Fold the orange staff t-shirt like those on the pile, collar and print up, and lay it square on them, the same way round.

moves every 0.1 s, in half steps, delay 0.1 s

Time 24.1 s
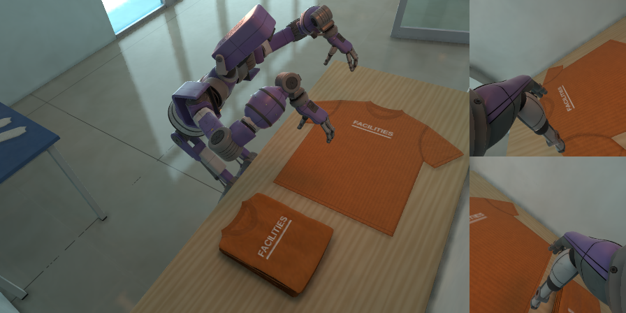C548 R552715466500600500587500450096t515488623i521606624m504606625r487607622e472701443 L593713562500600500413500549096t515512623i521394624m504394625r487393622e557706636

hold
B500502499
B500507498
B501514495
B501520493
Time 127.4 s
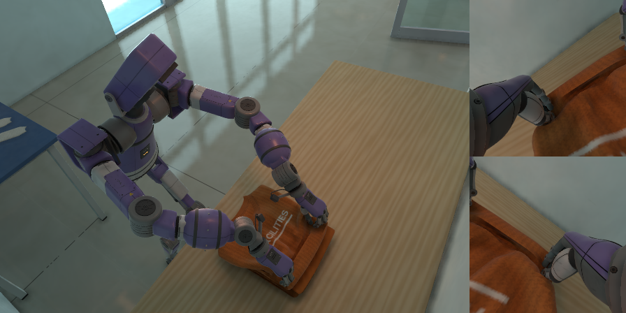C548 R513765356508599494582490444004t515537624i521556626m504556625r487557621e415702376 L544765400508599494418510557004t515463625i521443625m504443625r487443622e491705486

L500508500t500500499
R502508500 L500508500
hold
Lm500500501
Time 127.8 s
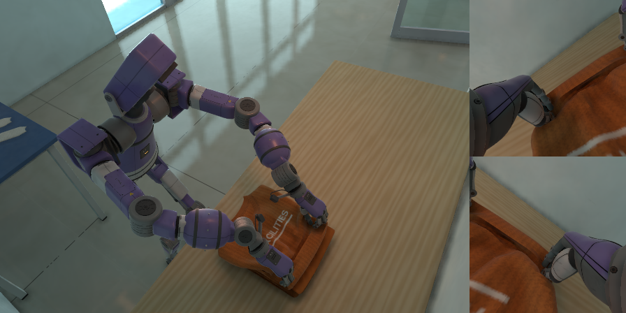C548 R513765356509599494582490444004t515537624i521556626m504556625r487557621e415702376 L543766400509599494418510557004t515462624i521443625m504443625r487443622e491705486

R500508500 Lt501498499i500501499r500504500
Lt501493498i500504498m500502499r500505500
Lt502489497i499507498m500503498
Rm500501500 Lt502487496i499507498m500503498
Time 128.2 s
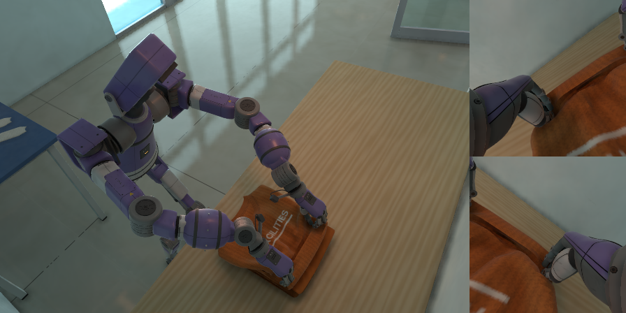C548 R513765356509599494582490444004t515538624i521556626m504556625r487557621e415702376 L543766400509599494418510557000t515459623i521446624m504444625r487447622e491705486

R502506500 L502502500
R503504497 L503500497t501494497
R507504496 L509500496t501497499i500504499m500501500
R511504494 L511502494t501499500i500503499m500500501r500501500
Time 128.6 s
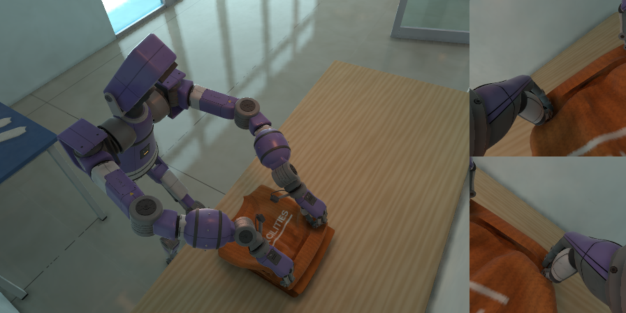C548 R513765355508599494582490444004t515537624i521556625m504556625r487557621e416702376 L544766400508599494418510557000t515455622i520446624m504446624r487448622e491706485

R510504492 L510502492t501500501i500502500m500499501
R510504492i500501500m501501501 L512502491t501501501i500501500
R512504491 L512502491t501501501
R512504491t500501500 L513502493r500501500
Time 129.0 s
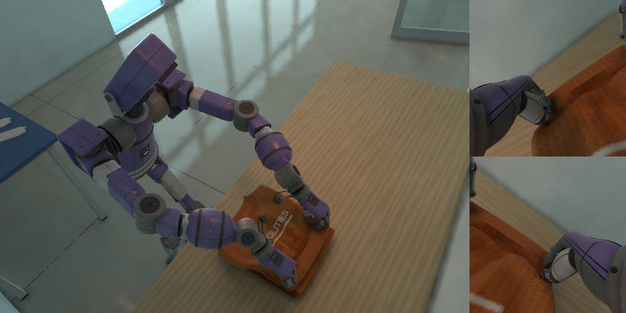C548 R515765354508599494582490444005t515536625i521555625m504557625r487557621e418703379 L546766399508599494418510557000t514458623i521447625m504446624r487449622e490706482

R511504494 L511502494t501501500
R511504494m499500501 L510502492i501500500
R512504491t500502500i500501500 L512502491t501501500m500499501
R514504491m499500500 L512504491i500499500
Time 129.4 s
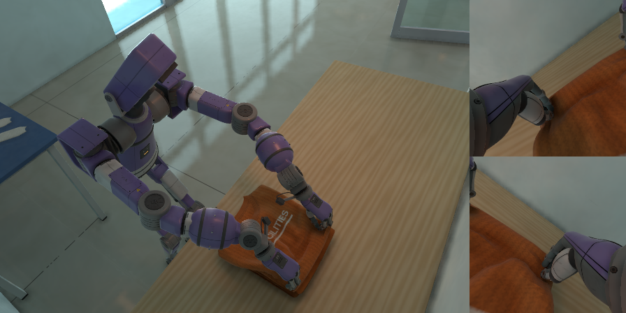C548 R517765353508599494582490444006t515536625i521556625m504556626r487557621e421704382 L548766397508599494418510557000t515459623i521447625m504446624r487450622e488706479

R510504492t500503499i500502500 L511504494
R507506494 L507502494t500501501
Rt501504499
hold
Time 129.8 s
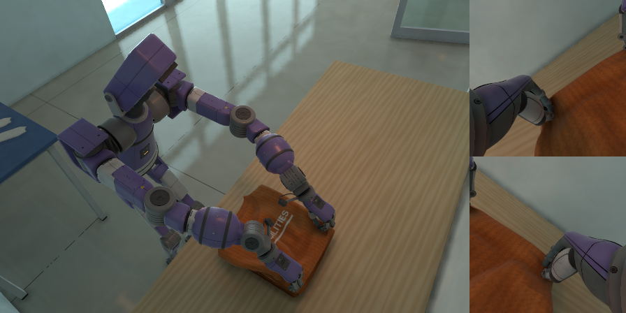C548 R519765351508599494582490444005t514537624i521557625m504556625r487557621e424705386 L550766396508599494418510557000t515461624i521447625m504446625r487450622e487706475

Ri500500501
Lr500501500
hold
hold
